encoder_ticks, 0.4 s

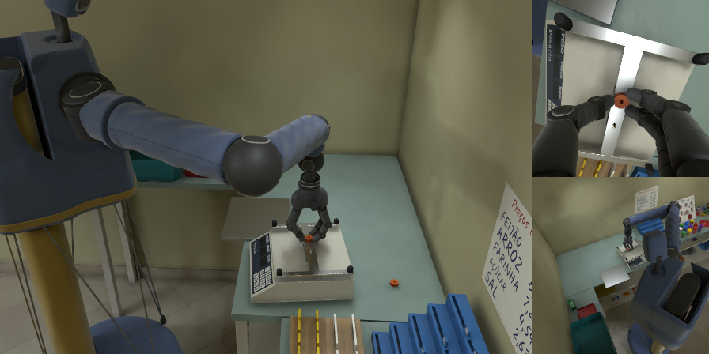R joints 102 71 -114 118 -77 -3 150, 602 -482 128, 1 0 -100, 97 -25 1, 16, tips 0 -21 176, 15 17 177, -15 18 177. Torso joints 749. Base. Camera -79 -1553 1048, 39 78 -49, 89 -45 -1
3211,2852,752,3387,1173,2018,3760,16,0,-21,176,15,17,177,-15,18,177,749,0,0,2048

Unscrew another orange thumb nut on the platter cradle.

3234,2848,729,3386,1175,2024,3546,0,0,-10,173,15,11,175,-15,13,176,746,0,0,2048
